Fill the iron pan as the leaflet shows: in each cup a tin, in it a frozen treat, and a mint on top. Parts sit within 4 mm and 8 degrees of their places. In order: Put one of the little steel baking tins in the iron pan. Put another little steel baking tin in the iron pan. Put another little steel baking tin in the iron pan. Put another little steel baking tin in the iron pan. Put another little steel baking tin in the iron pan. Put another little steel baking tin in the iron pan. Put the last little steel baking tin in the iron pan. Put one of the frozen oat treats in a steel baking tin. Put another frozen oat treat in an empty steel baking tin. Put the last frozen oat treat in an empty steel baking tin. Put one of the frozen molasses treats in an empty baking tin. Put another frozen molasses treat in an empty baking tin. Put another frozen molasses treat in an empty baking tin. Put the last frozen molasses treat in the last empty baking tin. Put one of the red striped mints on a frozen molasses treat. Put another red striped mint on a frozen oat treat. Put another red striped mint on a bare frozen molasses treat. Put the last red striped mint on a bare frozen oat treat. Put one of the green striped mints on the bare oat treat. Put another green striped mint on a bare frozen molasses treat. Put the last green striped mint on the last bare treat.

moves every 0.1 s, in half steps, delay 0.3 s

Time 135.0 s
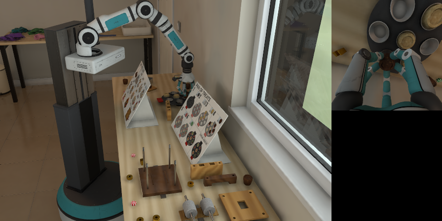C527 R535718733500600500542500591035t500475646i525492646m515521646r485520646l476492646e469578716

R498504500
R498500498t500499500i501500500m501501500r500501500
R498498498t500499500i501500500r499501500l499500500
Rt500497500i503499500m502502500r498502500l497499500
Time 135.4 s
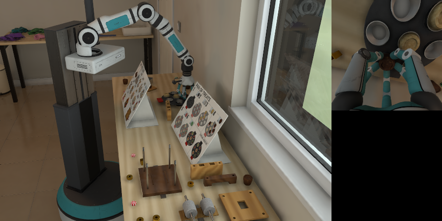C527 R535723733500600500542500591038t500474646i526492646m516522646r484522646l475492647e471582717

Rt500497500m502502500
Rt500497500l496499500
R498494500r499502500l497499500
R498484502
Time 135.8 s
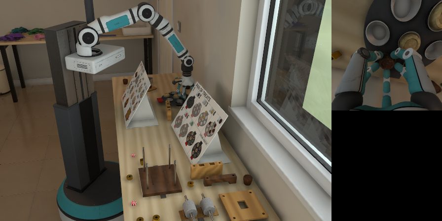C527 R535723733500600500542500591042t500471646i528491646m517524646r483523646l473492647e471582717

R498468509t500498500i502499500m501501500r499502500l498499500
R499448529t500495500i505498500m503504500r497504500l496498500
R502434555500496500500t500492500i508497500m505507500r495507500l493497500
R505436580500490500500t500490500i510497500m506509500r494509500l490497500
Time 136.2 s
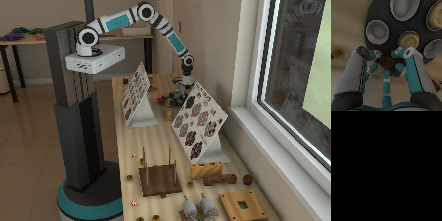C527 R536721733500600500542500591046t500469646i529491646m518525646r482525646l470491647e471581717

R506448597500486500500t500492500i508497500r495507500
R506464605500482500500
R506478609500480500500
R505490611500480500500
